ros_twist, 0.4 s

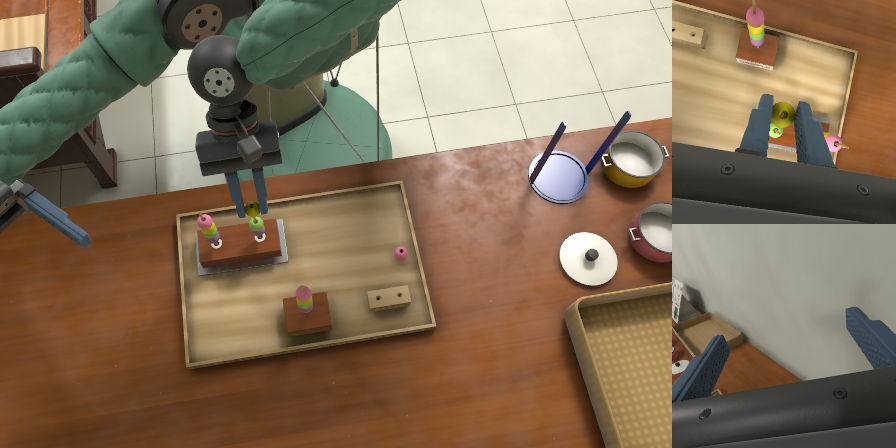R 562 -607 489, 93 37 -7, 38 -92 14, 110. L 482 -357 220, 48 -21 -85, -41 -91 0, 22. Camera 886 -469 1048, -34 22 -91, 56 83 -1

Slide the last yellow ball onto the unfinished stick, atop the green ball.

right_twist: {linear: {x: -0.001, y: 0.000, z: 0.000}, angular: {x: 0.00, y: 0.00, z: 0.00}}
right_gripper: {position: 0.110}
left_twist: {linear: {x: -0.050, y: 0.012, z: -0.023}, angular: {x: 0.00, y: 0.00, z: 0.00}}
left_gripper: {position: 0.020}
